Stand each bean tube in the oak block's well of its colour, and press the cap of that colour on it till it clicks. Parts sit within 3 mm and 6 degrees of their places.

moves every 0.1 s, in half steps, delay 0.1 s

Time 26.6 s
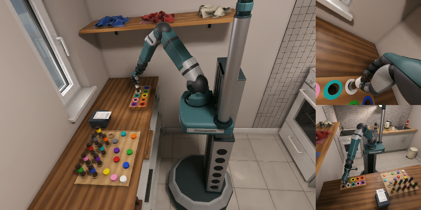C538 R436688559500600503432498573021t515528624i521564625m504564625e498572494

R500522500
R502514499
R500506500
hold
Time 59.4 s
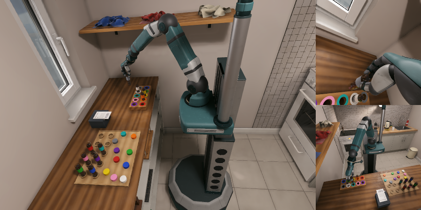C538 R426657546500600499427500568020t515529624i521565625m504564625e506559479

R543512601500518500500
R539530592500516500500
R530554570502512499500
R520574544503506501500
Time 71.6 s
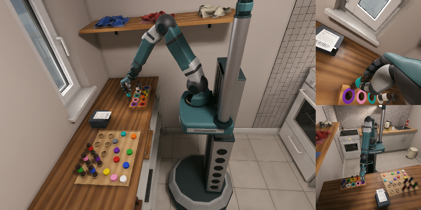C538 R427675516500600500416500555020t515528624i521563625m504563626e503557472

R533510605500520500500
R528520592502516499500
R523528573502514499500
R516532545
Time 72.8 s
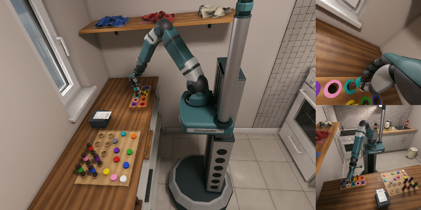C538 R435683544500600500428500570020t515528624i522563625m504563626e500565486

R498508501
R500514500
R500522500
R500526500
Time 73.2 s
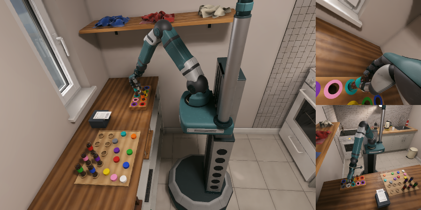C538 R435687544500600500428500570020t515528624i522563625m504563626e499567488

R500526500
R500522500
R500516500
hold
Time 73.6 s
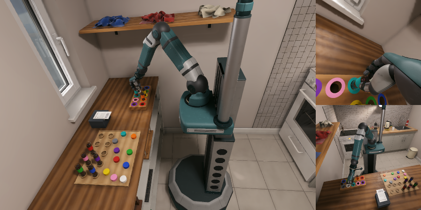C538 R434692545500600500428500570020t515528624i522563625m504563626e497570489

hold
Rt501512497
hold
Rt501509498i499495499m500496499
Rt500503500i500498500m500499500
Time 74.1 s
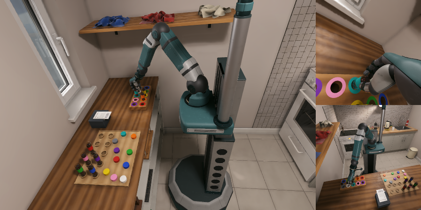C538 R434692545500600500428500570020t516528624i522563625m504563626e497570490

Rt500499500i500501500m500501500
Rt500497500i500503500m500503500
Rt500495500i500505500m500505500
Rt500494500i500507500m500508500
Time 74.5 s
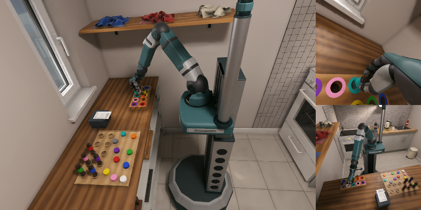C538 R434692545500600500428500570024t516526625i522565625m504565626e497570490

Rt500497500i500504500m500505500
hold
R500498500t500499500i500502500m500502500
R500482500
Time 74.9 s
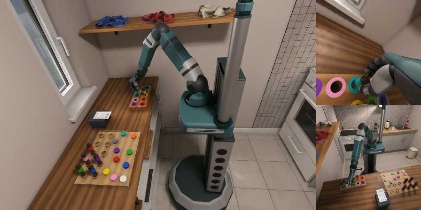C538 R435692545500600500428500570035t515521625i522571625m504572626e497570490

R499464496
R492456480500496500500
R483458457500490500500m500500499
R470466430500486500500
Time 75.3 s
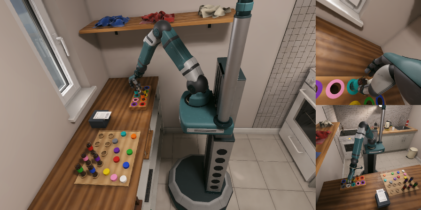C538 R434686543500600500427500569037t515521625i522573625m504573626e499566486

R462478410500482500500
R456488401500478500500
R454492400500478500500
R455496397500478500500
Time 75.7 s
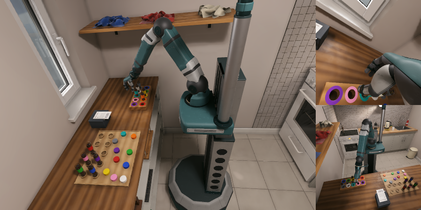C538 R426681525500600501419499558037t515520625i522573625m504573625e499562477

R454498396500478500500
R454498396498478501500
R454498396498478501500
R454498396500476500500
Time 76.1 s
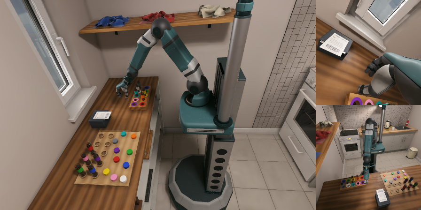C538 R417680503499600500410499544037t515520625i522573625m504573625e496560469

R454498396500476500500
R456498395500478500500
R457498397498478501500
R457496397500478500500
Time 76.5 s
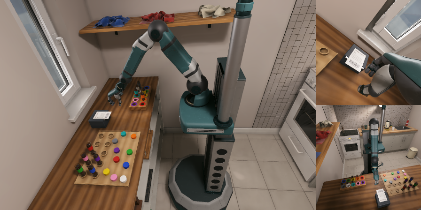C538 R408679481500600500404499527037t515520625i522573625m504573625e493561461

R456496395500478500500
R456498395498480501500
R457498397498480501500
R456496395500480500500
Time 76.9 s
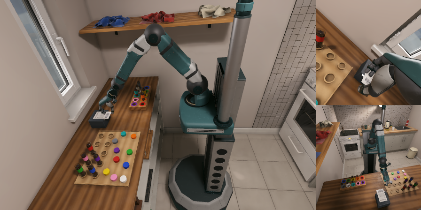C538 R398679460500600500401500511037t515520625i522573625m504573625e488563454

R458498396500480500500
R457498397500480500500
R457498397500482500500
R457500397498484501500
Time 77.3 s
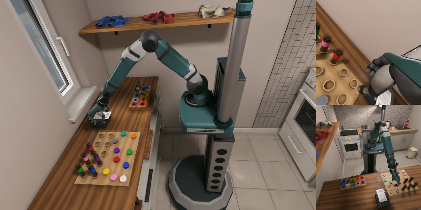C538 R389678438500600500400500495037t515520625i522573625m504573625e483567446

R460504400498484501500
R465512413499486503500
R471518428499488503500
R481522452500492500500
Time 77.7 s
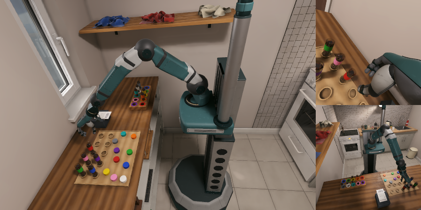C538 R380679417500600500401500483037t515520625i522573625m504573625e477574437

R490522474500496500500
R497514488
R500504496
hold
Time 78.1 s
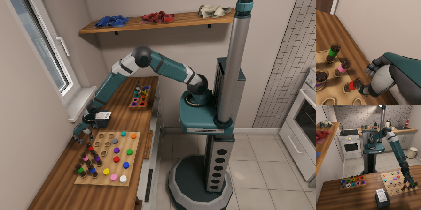C538 R377684410500600500402500479037t515520625i522573625m504573625e474578434

hold
R502512499
R504526499
R502534499
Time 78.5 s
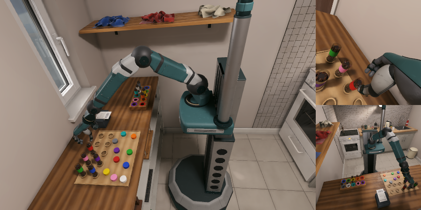C538 R377685409500600500402500479037t515520625i522573625m504573625e473579434

R500534500
R500528500
R500522500
R500512500
